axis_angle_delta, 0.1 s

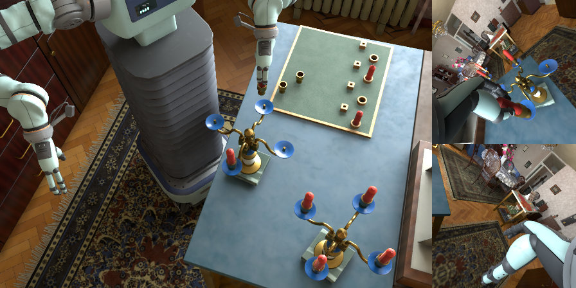R 360 -471 337, 0 0 -100, 90 -43 0, 81, tips 12 -8 104, 17 86 105, 4 87 105. L 407 127 315, 3 2 -100, -81 58 -1, 12, tips 13 -27 104, 20 -52 105, 6 -53 105. Base. Camera 986 -366 1258, -44 24 -87, 57 82 -6

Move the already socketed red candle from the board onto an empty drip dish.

right position: 0.0 0.0 0.0; rotation: 0.92 -0.33 0.19 0.1; thumb: 0.0 0.0 0.0; index: 0.0 0.1 0.0; middle: 0.0 0.0 0.0
left position: -0.8 -5.1 1.8; rotation: -0.11 0.08 -0.99 3.5; gripper: 0.0; thumb: 0.2 -2.7 -1.3; index: -0.2 1.3 -0.5; middle: -0.2 1.7 -0.9
base: 0.0 0.0 0.0
